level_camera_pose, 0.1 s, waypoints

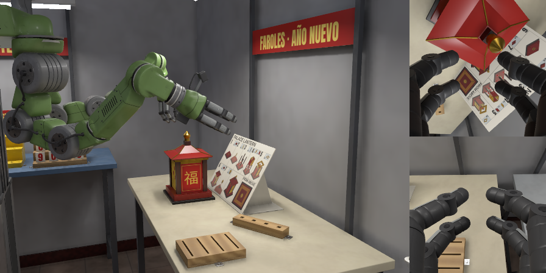R 57 141 1037, 81 50 30, 35 0 -94, 18, tips 18 -17 147, 18 17 146, -18 17 146, -18 -17 147. L -135 196 1706, 30 94 15, 55 -30 78, 40, tips 19 28 147, 18 -28 147, -18 -28 146, -18 29 146. Base. Camera 576, 0 17 99, 100 2 0
R514535509581550530535500406018t500500500i500500500m500500500r500500500 L466549677530594515555470578040t500500500i500500500m500500500r500500500 B500500500

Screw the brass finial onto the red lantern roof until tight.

R514535509581550530535500406017m500499500 L459548673538590519552462576042t500499500r500498501
